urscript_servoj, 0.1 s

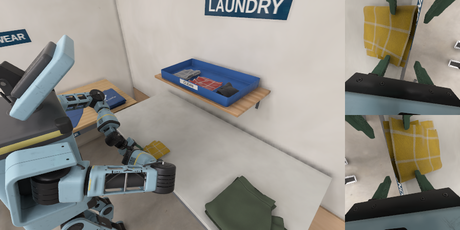R joints 77 27 -117 114 -162 64 21, 380 -57 7, 52 21 -83, 84 1 54, 65. L joints 79 25 -120 115 19 -66 25, 372 57 8, 52 -19 -83, -85 0 -53, 65. Torso joints 516. Base. Camera 114 -701 860, 48 64 -59, 77 -63 -6
servoj([1.3390, 0.4669, -2.0416, 1.9841, -2.8270, 1.1130, 0.3580]) # right
rq_move(104) # right
servoj([1.3812, 0.4310, -2.0945, 2.0016, 0.3365, -1.1454, 0.4370]) # left
rq_move(104) # left
set_torso([0.516])
set_base([0.000, 0.000, 0.0000])

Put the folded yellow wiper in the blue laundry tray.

servoj([1.3419, 0.4660, -2.0396, 1.9765, -2.8199, 1.1054, 0.3525]) # right
servoj([1.3836, 0.4311, -2.0923, 1.9947, 0.3421, -1.1389, 0.4325]) # left
